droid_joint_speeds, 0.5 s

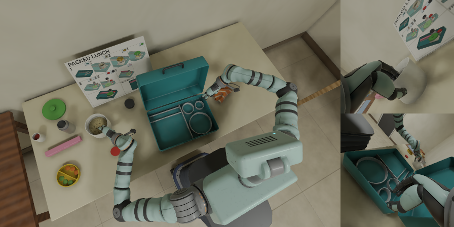R joints 67 65 -48 106 128 -79 -18, 483 -150 888, 0 0 -100, 0 100 0, 24, tips 13 21 105, 17 58 106, 3 58 105. L joints 21 60 -12 112 24 -86 97, 565 446 842, 40 27 -88, -72 -50 -48, 24, tips 12 -21 104, 18 -58 105, 4 -58 105. Torso joints 172. Base. Camera 227 273 1823, 27 -18 -95, -44 -89 5

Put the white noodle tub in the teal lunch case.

[0.00, 0.00, 0.00, 0.00, 0.00, 0.00, 0.00, 0.70, 0.000, 0.000, 0.000, 0.000, 0.000, 0.000, 0.000, 0.000, 0.000, 0.00, 0.00, 0.00, 0.00, 0.00, 0.00, 0.00, 0.84, 0.000, -0.010, 0.000, 0.000, 0.014, 0.000, 0.000, 0.014, 0.000, 0.000, 0.000, 0.000, 0.000]
